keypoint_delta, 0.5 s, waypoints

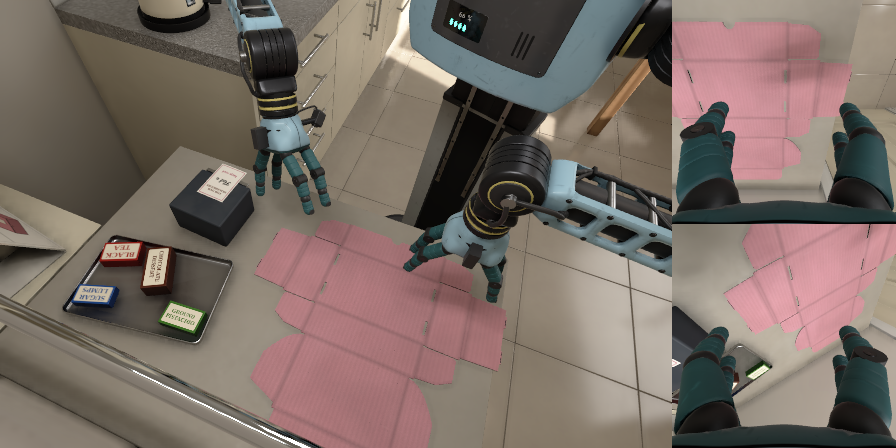R -51 499 417, 13 88 -45, 69 -41 -60, 112, tips 19 -66 131, 19 66 131, -19 66 131, -19 -66 131. L 213 514 283, 0 100 1, 93 0 -38, 112, tips 19 66 131, 19 -66 131, -19 -66 131, -19 66 131. Base. Camera 666, 4 81 58, 100 -5 0

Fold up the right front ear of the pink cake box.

R538505517531507544574514608t500500500i500500500m500500500r500500500 L500500500499500500499500500r500500500 B500500500
